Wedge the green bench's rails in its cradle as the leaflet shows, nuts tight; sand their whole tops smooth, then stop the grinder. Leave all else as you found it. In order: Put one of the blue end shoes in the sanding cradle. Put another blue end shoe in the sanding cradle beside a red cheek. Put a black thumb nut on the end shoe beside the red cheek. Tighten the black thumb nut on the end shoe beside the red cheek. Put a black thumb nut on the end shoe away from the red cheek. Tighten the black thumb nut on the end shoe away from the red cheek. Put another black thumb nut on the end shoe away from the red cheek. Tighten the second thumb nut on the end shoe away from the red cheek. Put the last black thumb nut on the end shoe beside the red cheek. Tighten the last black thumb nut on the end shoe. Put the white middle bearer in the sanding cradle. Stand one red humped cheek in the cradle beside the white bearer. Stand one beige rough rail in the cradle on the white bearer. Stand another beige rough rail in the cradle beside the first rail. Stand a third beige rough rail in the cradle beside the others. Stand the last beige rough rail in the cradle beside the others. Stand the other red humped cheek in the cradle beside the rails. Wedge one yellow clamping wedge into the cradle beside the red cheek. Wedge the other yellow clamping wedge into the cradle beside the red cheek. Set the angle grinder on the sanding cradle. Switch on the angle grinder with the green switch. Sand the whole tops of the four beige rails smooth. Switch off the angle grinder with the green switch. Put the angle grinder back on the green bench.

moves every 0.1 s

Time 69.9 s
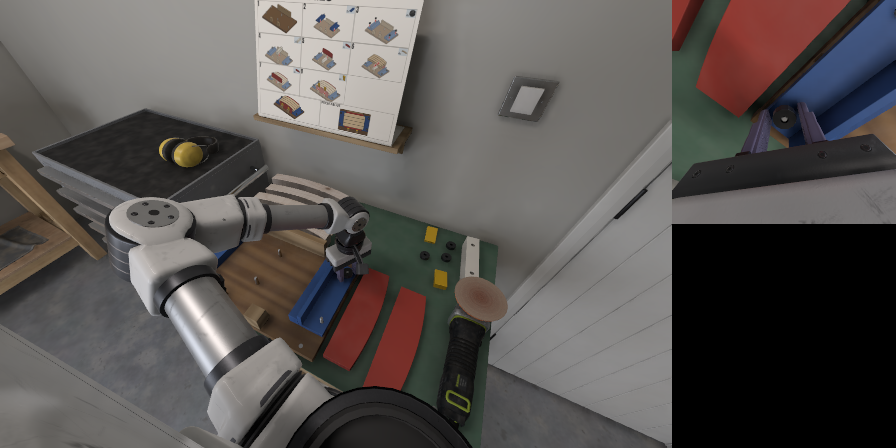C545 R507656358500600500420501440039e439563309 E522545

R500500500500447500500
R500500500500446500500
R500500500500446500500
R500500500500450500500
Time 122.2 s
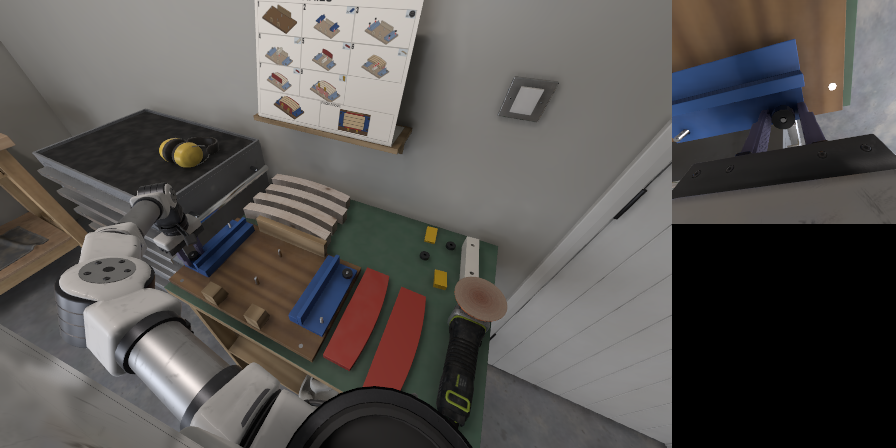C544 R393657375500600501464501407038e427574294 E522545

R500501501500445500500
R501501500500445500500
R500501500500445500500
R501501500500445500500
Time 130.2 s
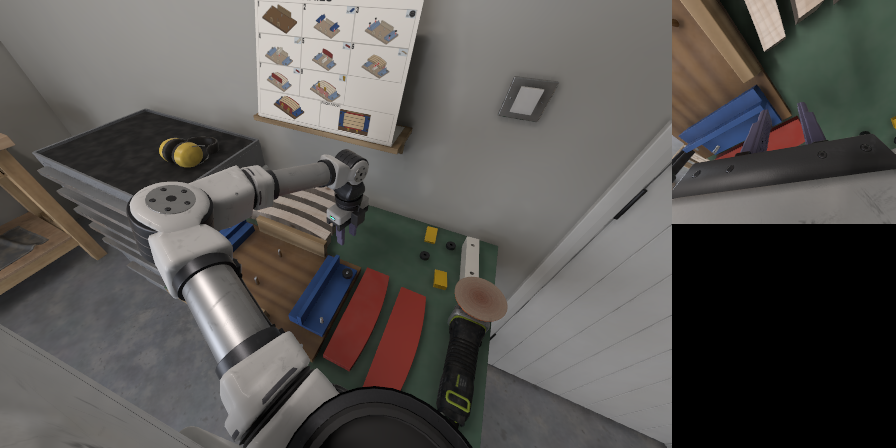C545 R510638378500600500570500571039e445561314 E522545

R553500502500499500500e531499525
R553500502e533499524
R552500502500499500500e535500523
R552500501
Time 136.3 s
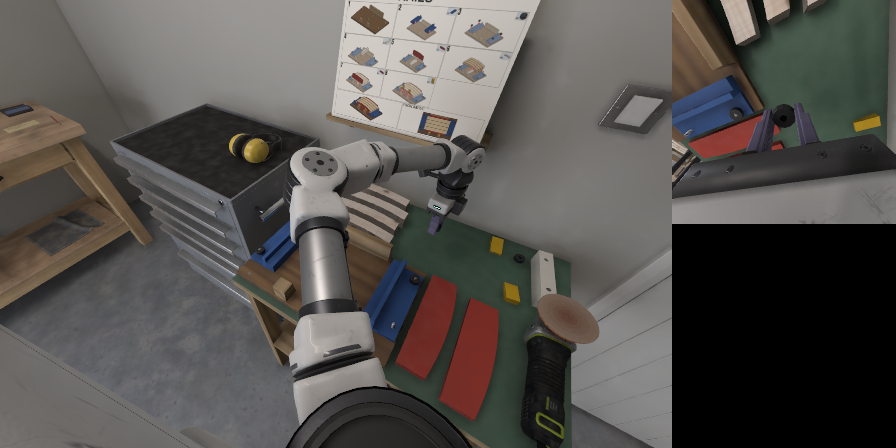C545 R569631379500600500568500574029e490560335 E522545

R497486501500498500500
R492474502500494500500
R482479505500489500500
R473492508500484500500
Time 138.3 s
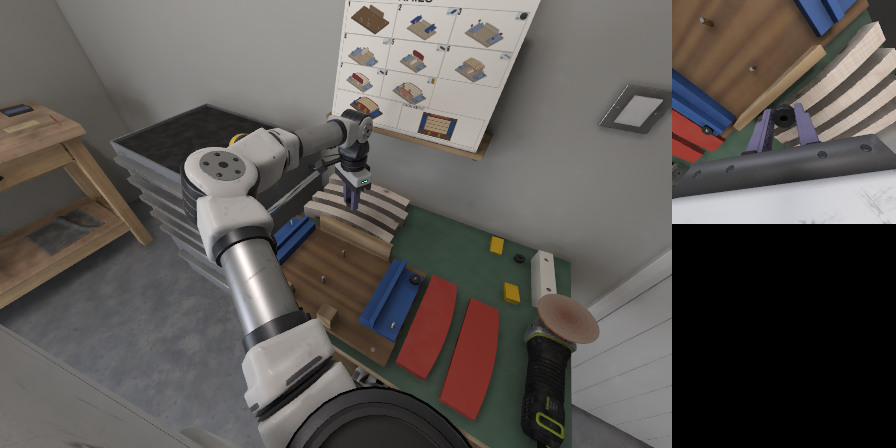C545 R510624397501600500453500588029e460553323 E522545

R469500509500482500500
R468500509501482500500
R469500509501481500500
R469500510500481500500
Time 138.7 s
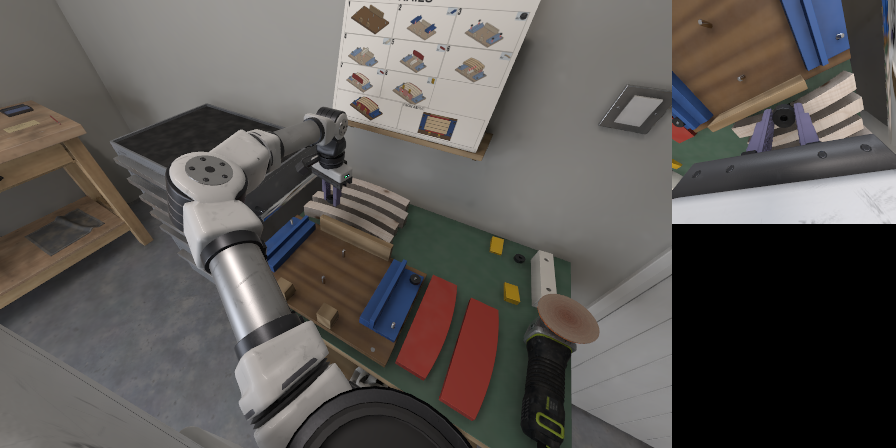C545 R495624402501600501428500569029e456554320 E522545

R469500510500481500500
R469500509500482501500
R469500509500482501500
R469500509500481500500
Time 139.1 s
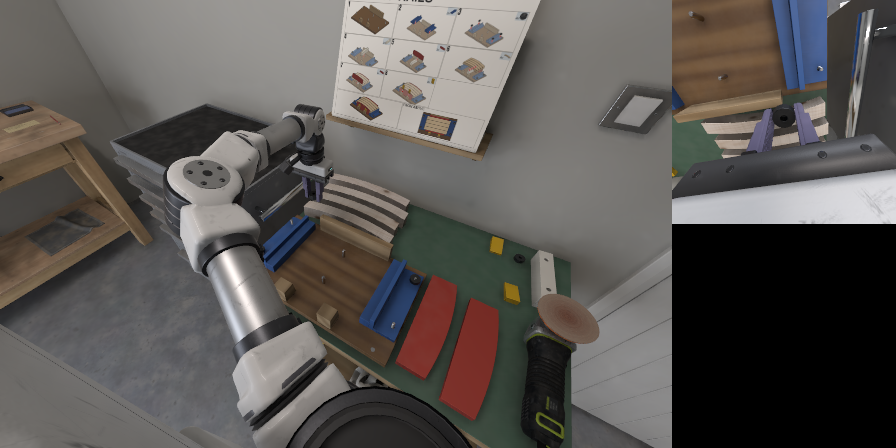C544 R482624406500600500411500546029e454555320 E522545

R469502509500481500500
R469505509500481500500
R471510509500482500500
R473515508501482500500
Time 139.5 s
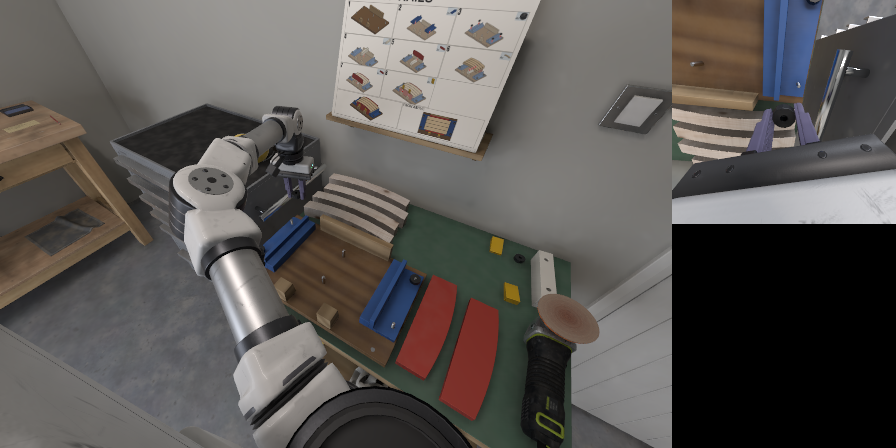C545 R468627410501600500402501520029e454558321 E522545

R479522506501481501500
R484526505500481501500
R491530503500482500500
R495532502500482500500
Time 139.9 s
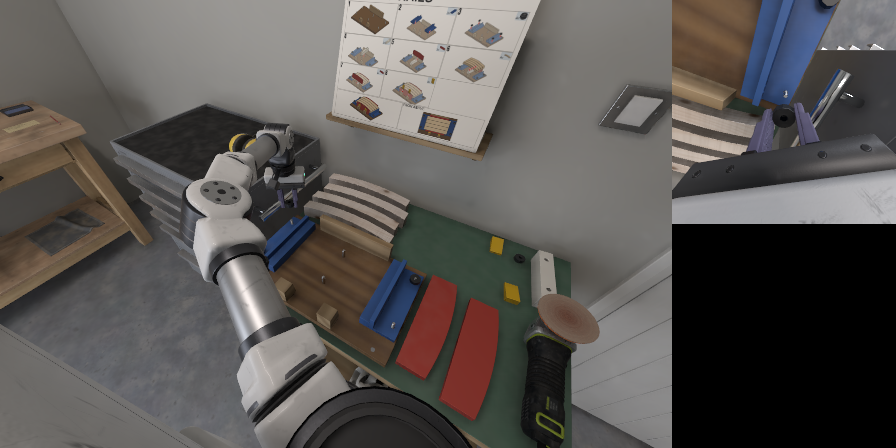C545 R463639412501600500400501491029e454565322 E522545

R497532501500485500500
R499530500501490500500
R500519500
R500506500500499500500
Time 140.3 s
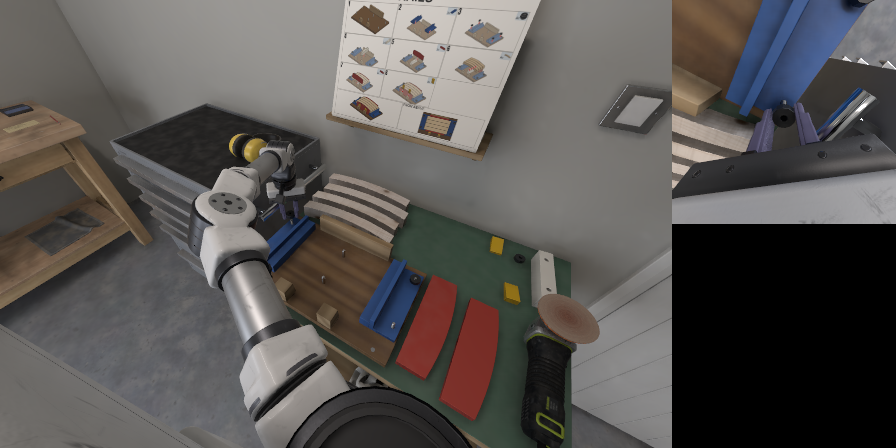C545 R462649412501600501402501479029e455571323 E522545

hold
hold
R501500500
R501502500
R500504500
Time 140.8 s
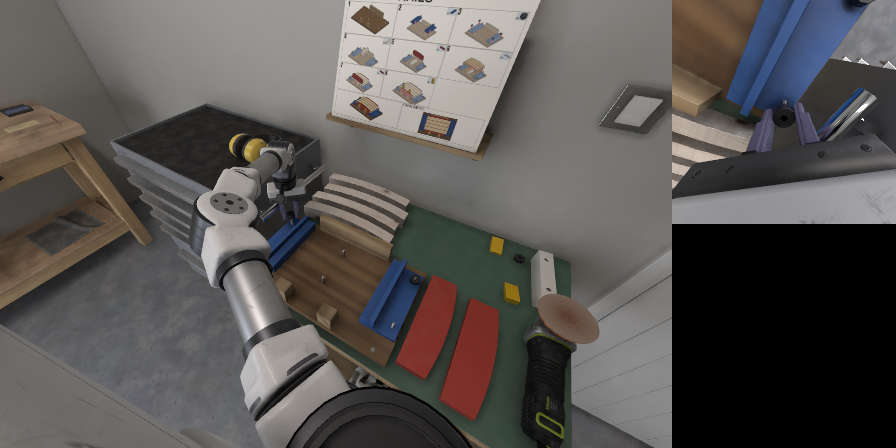C545 R462649412501600501402501479029e455571323 E522545

R500506500
R500506500
R500505500
R500505500
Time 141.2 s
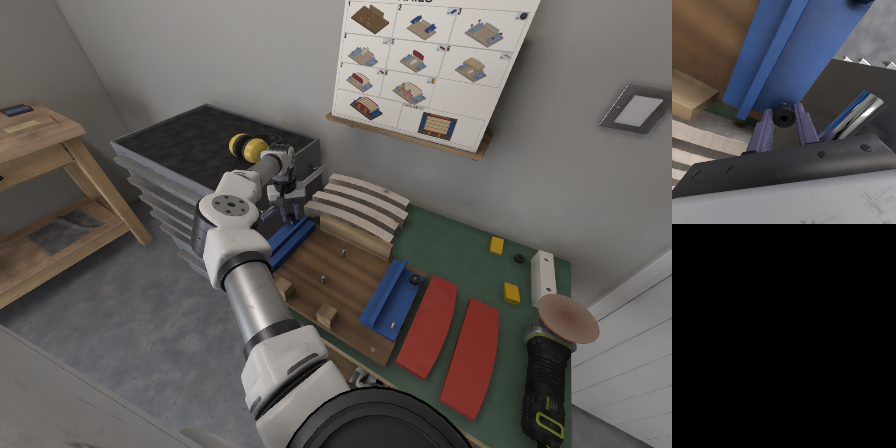C545 R462652412501600501402501479029e455573324 E522545

R501505500
R501505500
R500505500
R500506501
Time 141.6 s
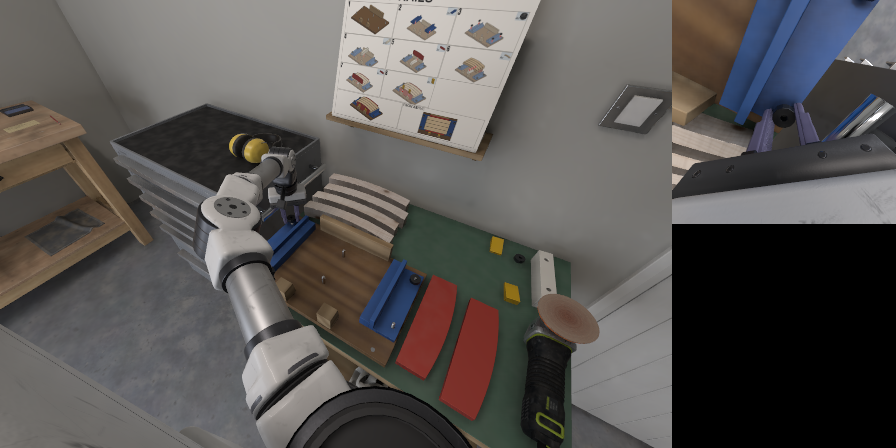C545 R462654412501600501402501479029e455574324 E522545

R500506501
R500505500
hold
hold
R500500500
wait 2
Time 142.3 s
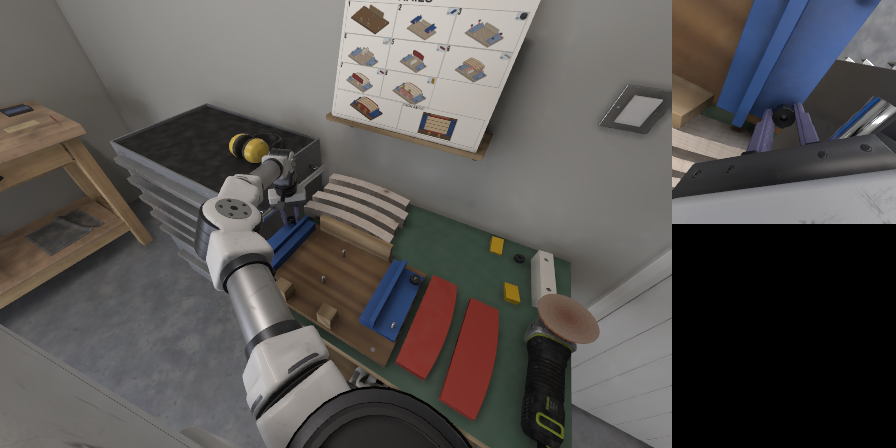C545 R462655412501600501402501479029e456575324 E522545

hold
R501502500500522500500
R501503500500544500500
R501503500500553500500
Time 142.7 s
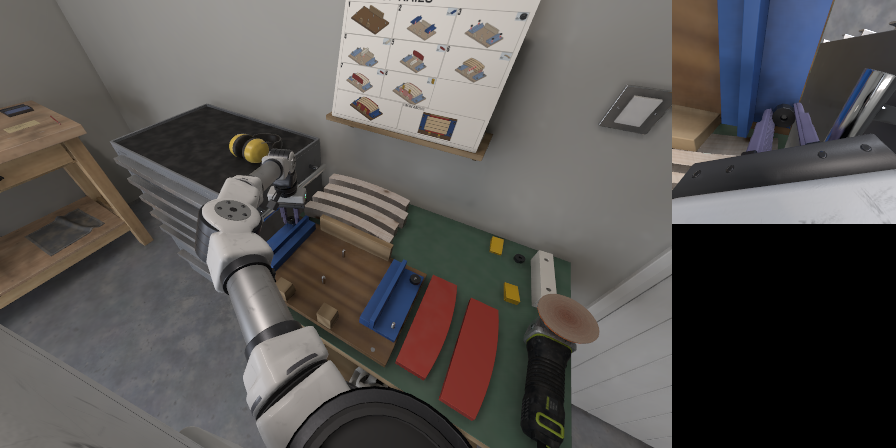C544 R462655412501600501402500520029e455575324 E522545

R501503500500554500500
R501503500500554500500
R501503501500554500500
R501503501500554500500
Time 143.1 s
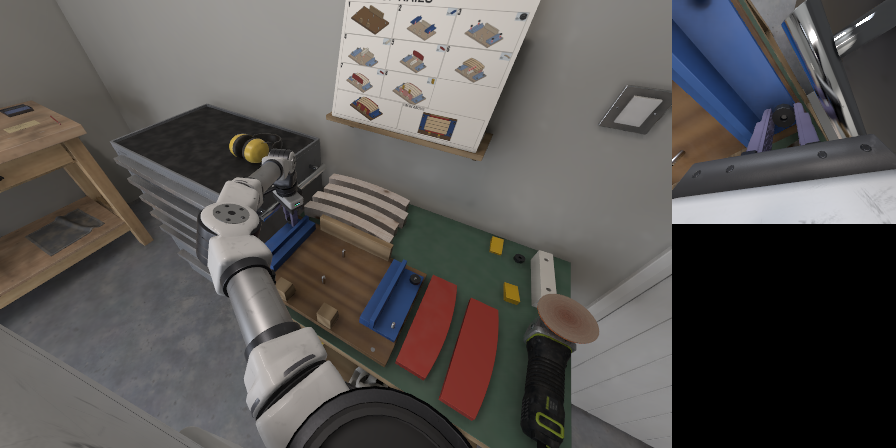C544 R462655412501600500438500578029e455577324 E522545

R501503501500554500500
R501503501500554500500
R500503501500554500500
R501503501500555500500
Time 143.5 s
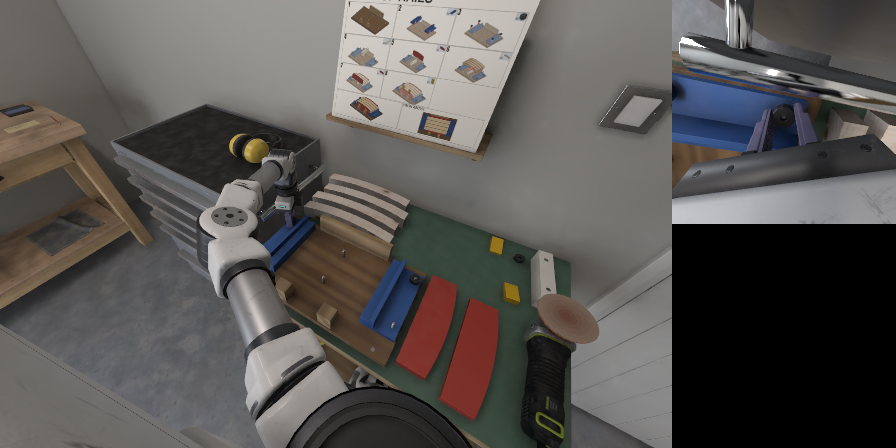C544 R462655412500600500522499597029e455578324 E522545

R501503501500555500500
R501503501500554500500
R501503501500554500500
R501503501500554500500
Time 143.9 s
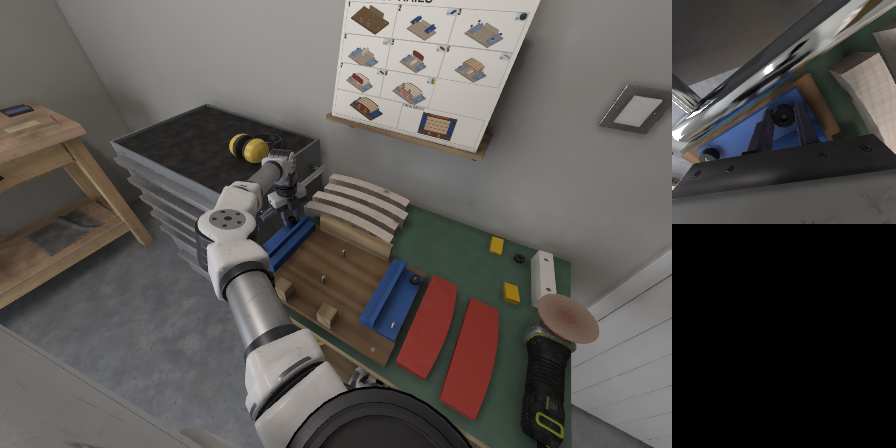C544 R462655412501600501586499552029e454580323 E522545

R501503501500550500510
R501503501500532500500
hold
hold
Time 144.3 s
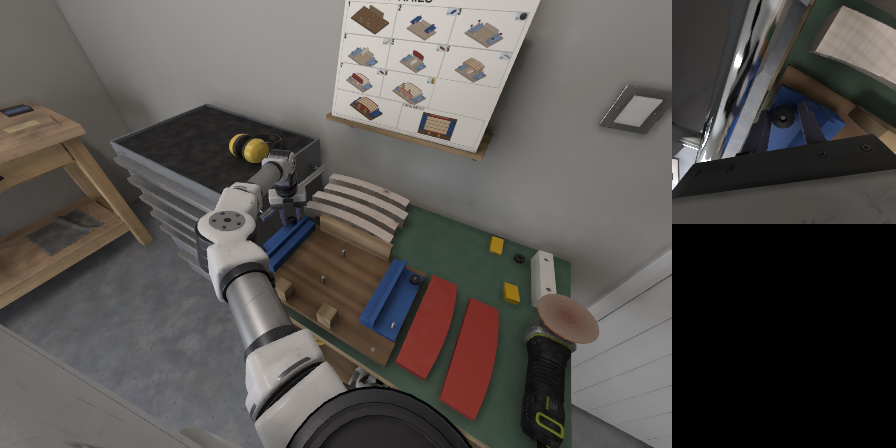C545 R462656412501600501599499516039e454580323 E522545

R500502501500501500500
hold
R500499500500496500500
R500500500500477500500
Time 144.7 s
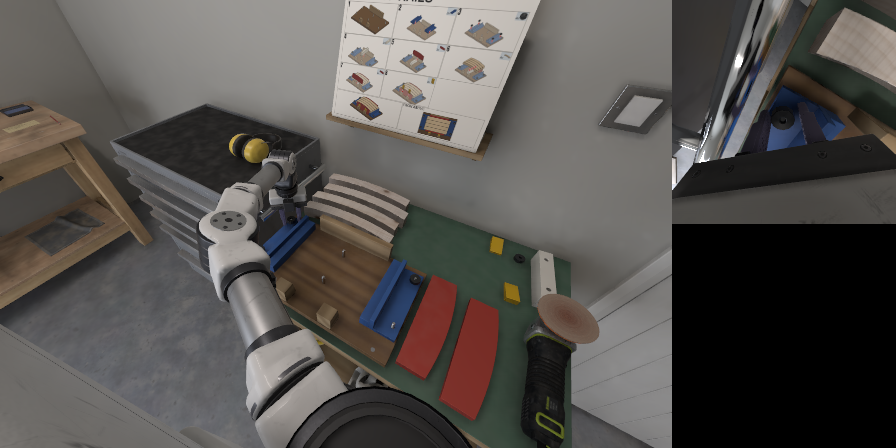C545 R462656412501600500598499522039e454580323 E522545

R500500500500457500500
R500500500500448500500
R500500500500447500500
R499500500500446500500
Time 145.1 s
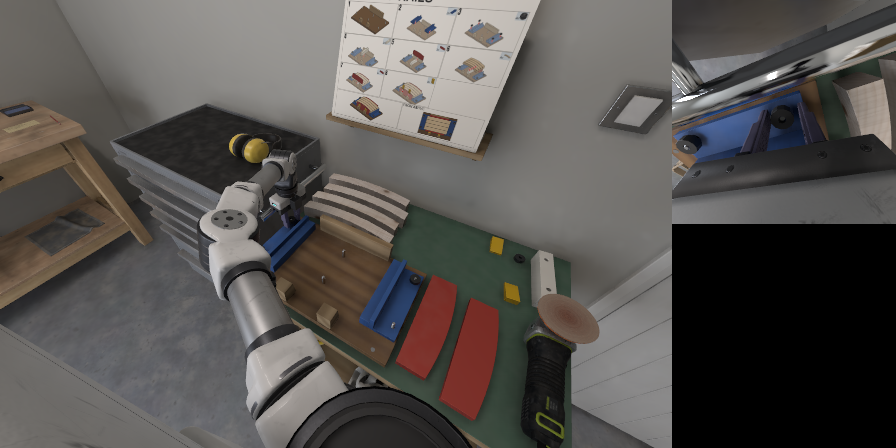C545 R462656412501600500555499583039e455580323 E522545

R499500500500446500500
R500500500500446500500
R500500500500446500500
R500500500500446500500
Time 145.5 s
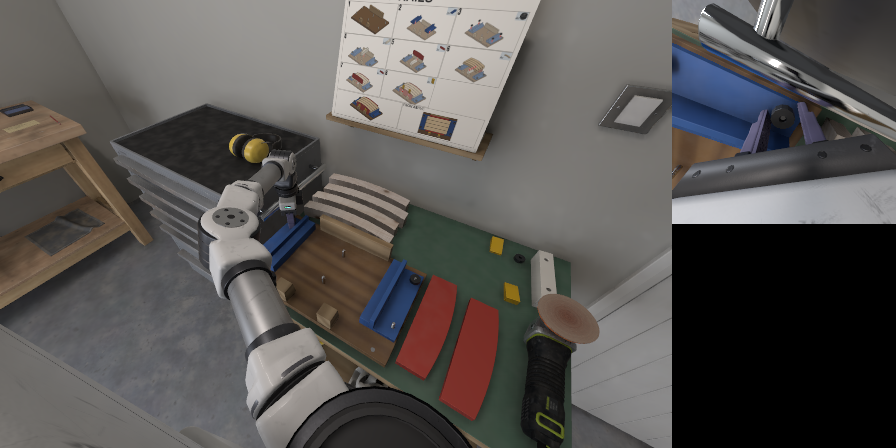C545 R462656412501600500488500599039e455579324 E522545

R500500500500446500500e501493501
R500500500500446500500
R500499500500446500500
R500500500500446500500
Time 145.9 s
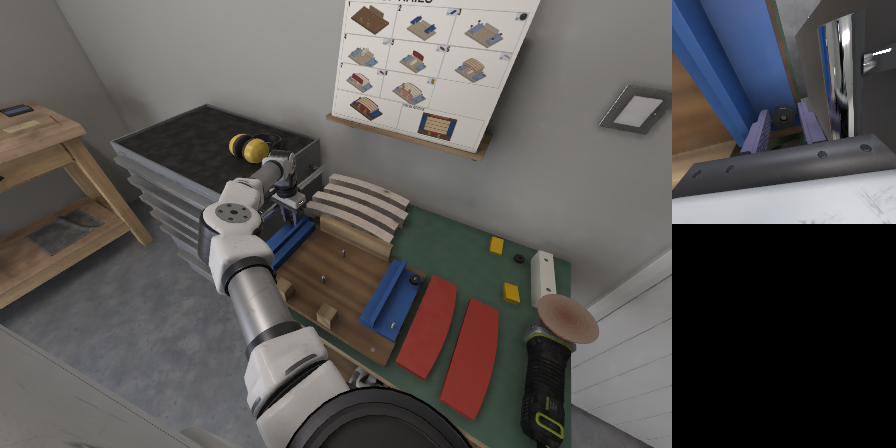C545 R462656412501600500414501551039e456577324 E522545

R500500500500446500500
R500500500500446500500
R500500500500446500500
R500500500500446500500
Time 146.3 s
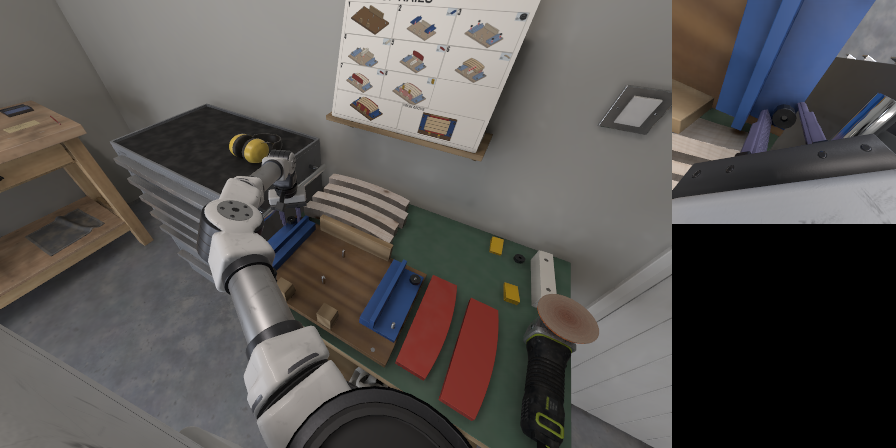C545 R462656412501600500404501473039e456576324 E522545

R500500500500446500500
R500500500500446500500
R500500500500446500500
R500500500500446500500
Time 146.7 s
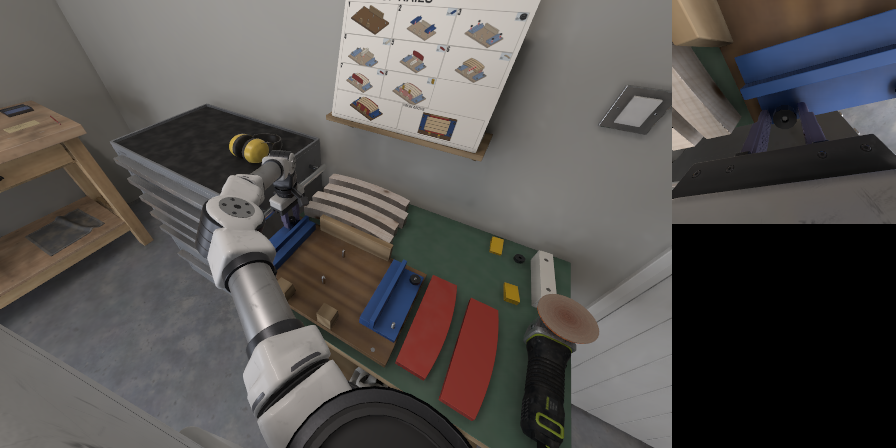C545 R462656412501600501444501417039e456574324 E522545

R500500500500446500500
R500500500500446500500
R500500500500446500500
R500500500499446500500
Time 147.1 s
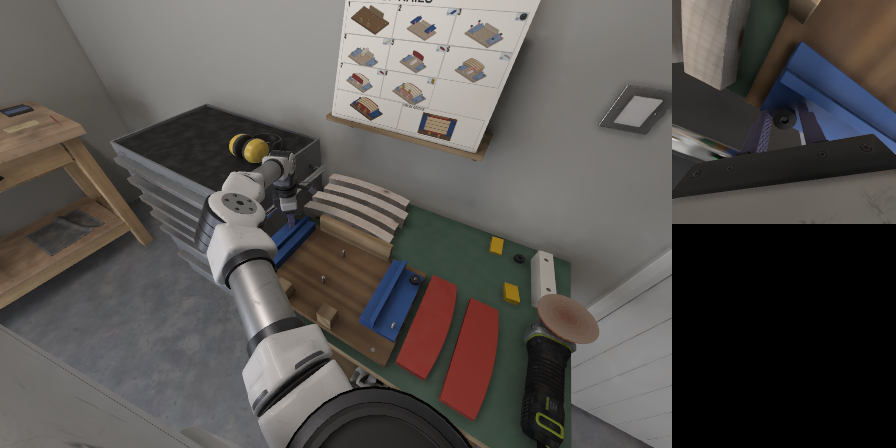C545 R462656412501600501531501405039e457572325 E522545

R500500500499446500500
R500500500500446500500
R500499500500450500500
R500500499500469500500
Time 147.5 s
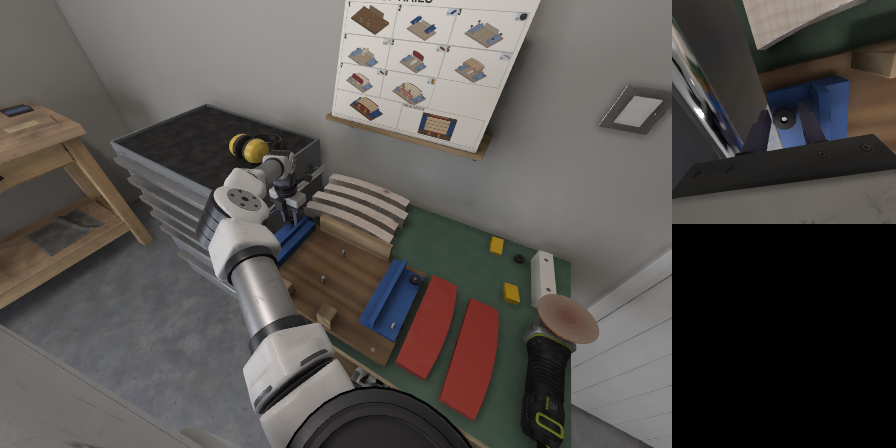C544 R462656412501600501587499451039e458571325 E522545

R500500500500489500500
hold
R500500500
R500500500500500500480
R500500500
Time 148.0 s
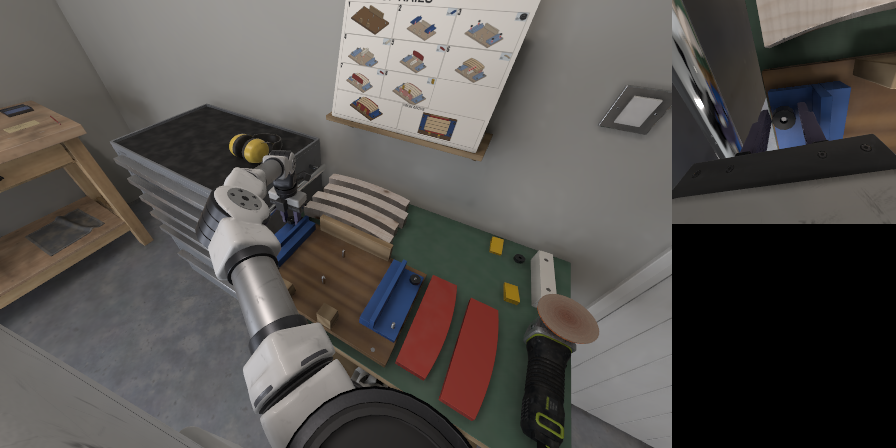C545 R462656412501600501589499455039e458571325 E522545

hold
hold
R500500500500504500500
R500500500500522500500
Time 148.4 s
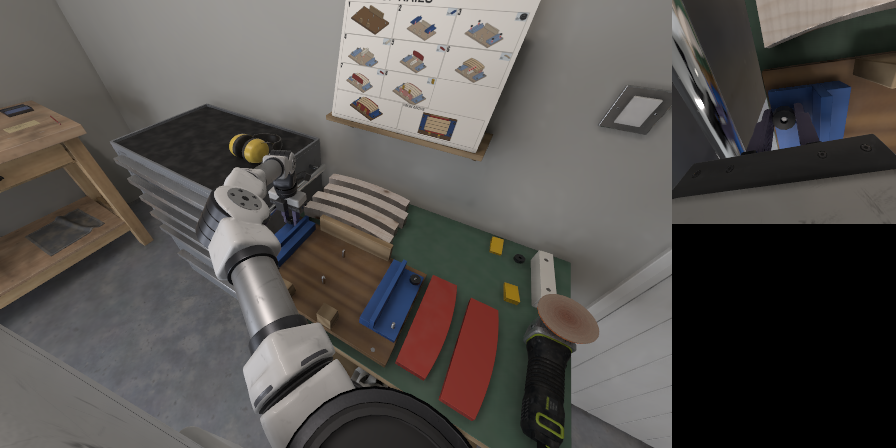C545 R462656412501600501588499453029e458571325 E522545

R500500500500542500500
R500500500500552500500
R500500500500554500500
R500500500500554500500
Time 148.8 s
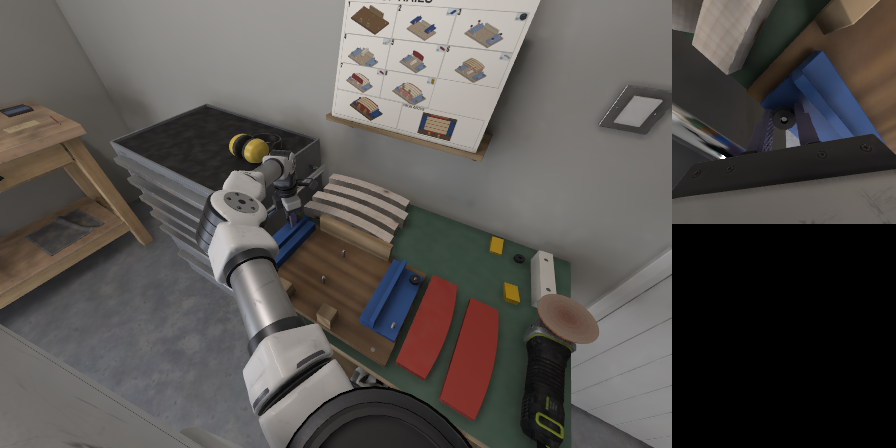C545 R462656412501600500546500411029e457572325 E522545

R500500500500554500500
R500500501500554500500
R500500501500553500500
R500500501501553500500
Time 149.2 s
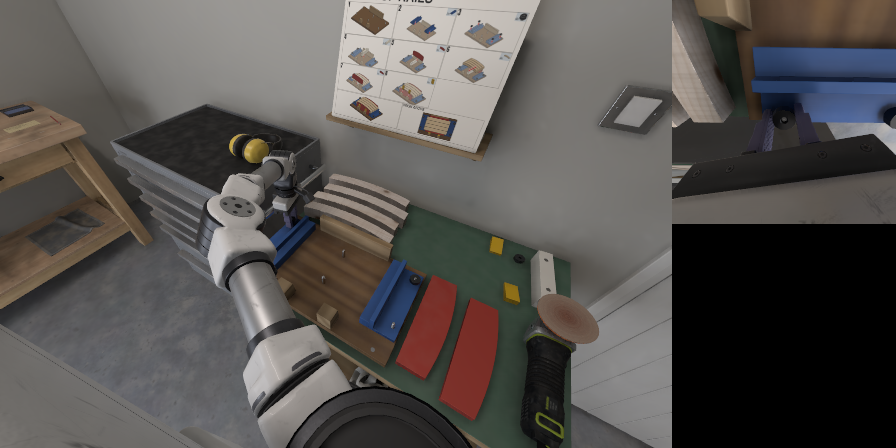C544 R462656412501600500459500409029e456574325 E522545

R500500501501554500500
R500500502500554500500
R500500502500554500500
R500501502501554500500
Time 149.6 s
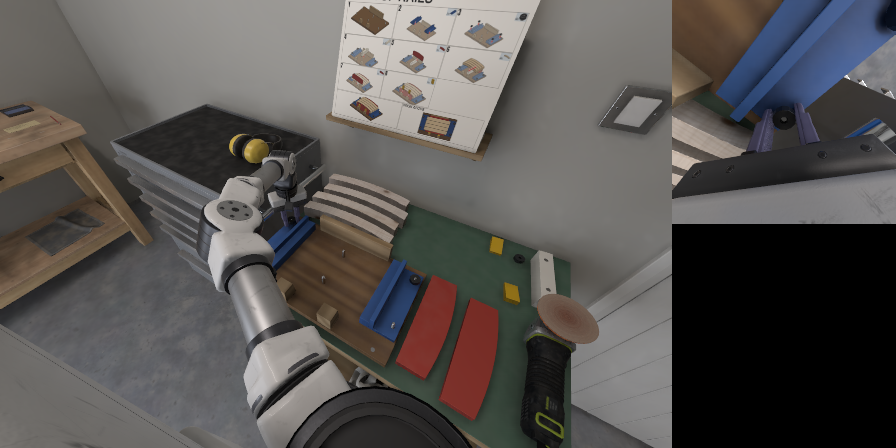C544 R462656412501600500406500466029e456576324 E522545

R500501502501554500500
R501501502501554500500
R501501502500553499500
R501501502500554499500
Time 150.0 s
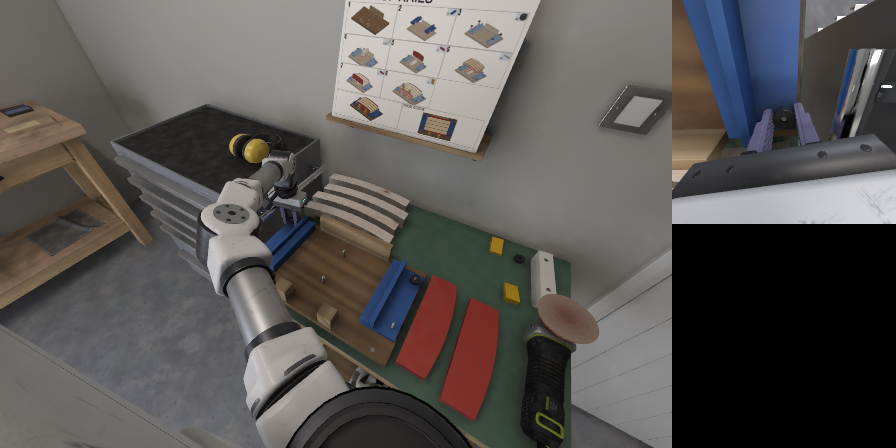C544 R462656412500600500410500544029e455577324 E522545

R501501502501554500500
R502501502501554499500
R502501502500554499500
R502501502500554500500
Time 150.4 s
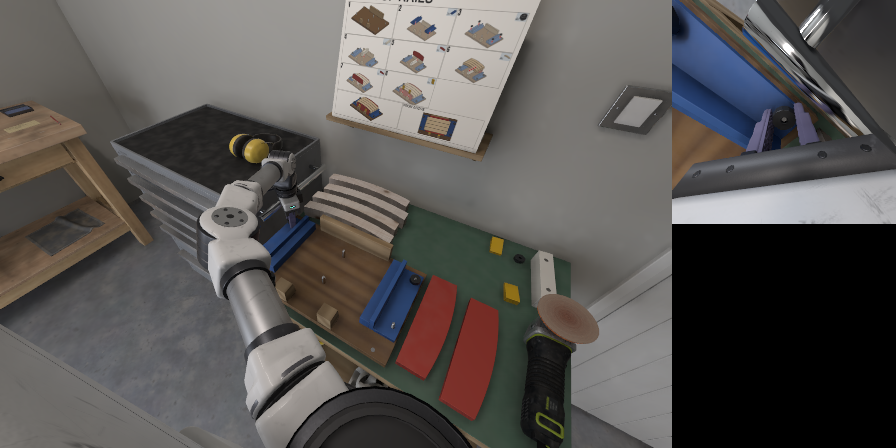C544 R462656412501600500460500592029e455579323 E522545

R502501501500554500500
R502501501500554500500
R502501501500553499500
R502501501500553499500
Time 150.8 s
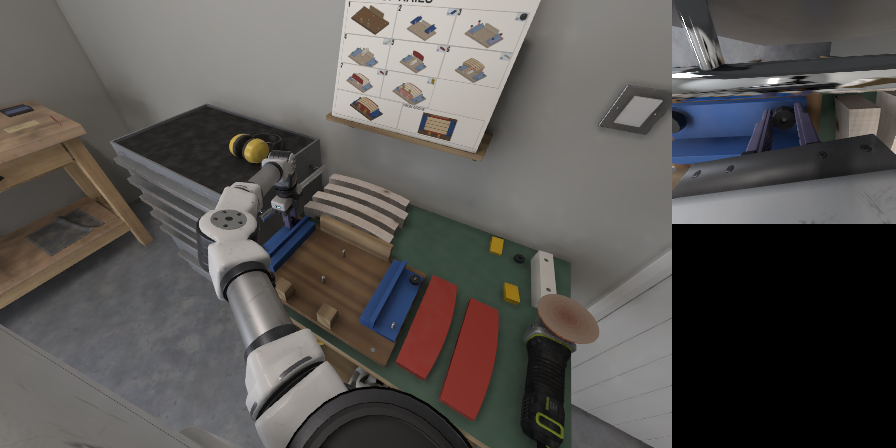C544 R462656412501600501547499588029e454580323 E522545

R502501501500554500500
R502501500500554500500
R502501500500550500510
R502501500500532500509
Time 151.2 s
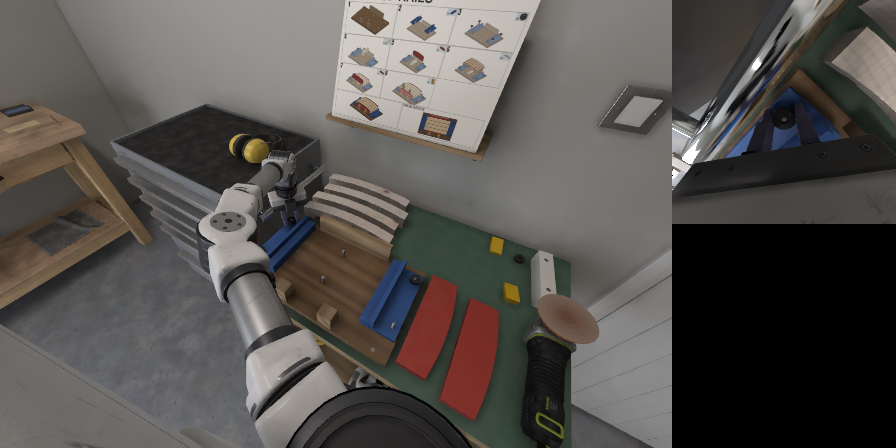C545 R462656412501600501596499529029e454581323 E522545

R501501500500512500500
hold
R500500500500496500500
R500499500500478500500
